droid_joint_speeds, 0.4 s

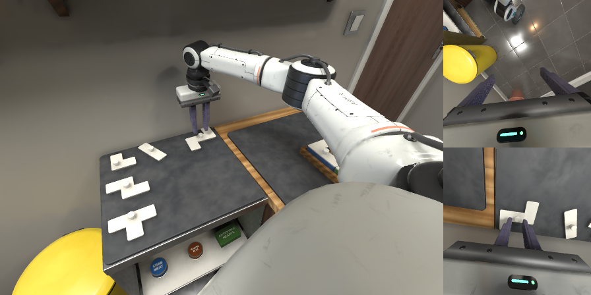R joints 87 50 -85 58 83 -86 30, 592 -459 63, 11 -5 -99, 37 93 -1, 29. L joints 11 111 -11 123 -72 79 -110, 322 416 127, 0 0 -100, -68 73 0, 128. Torso joints 359. Base. Head -48 40. Camera 127 -63 478, 52 -57 -64, -74 -67 0

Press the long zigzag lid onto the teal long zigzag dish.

[-0.12, 0.01, 0.01, 0.02, -0.01, 0.12, 0.01, 0.77, 0.00, 0.00, 0.00, 0.00, 0.00, 0.00, 0.00, 0.00, 0.000, 0.000, 0.000, 0.000, 0.00, 0.00]
